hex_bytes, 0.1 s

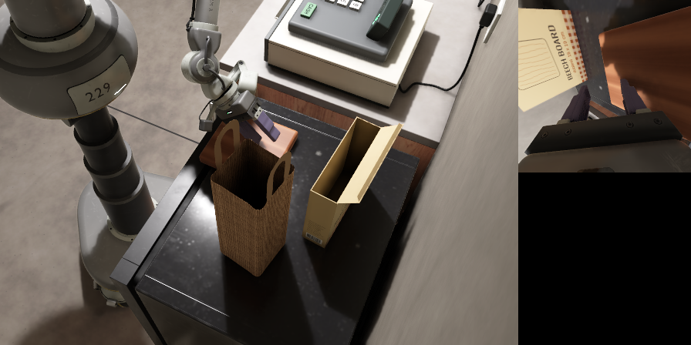R 21 972 710, 63 71 -31, -64 71 31, 56. Camera 1934, 1 85 53, 100 -1 0

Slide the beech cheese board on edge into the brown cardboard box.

7F983C81F800800800677
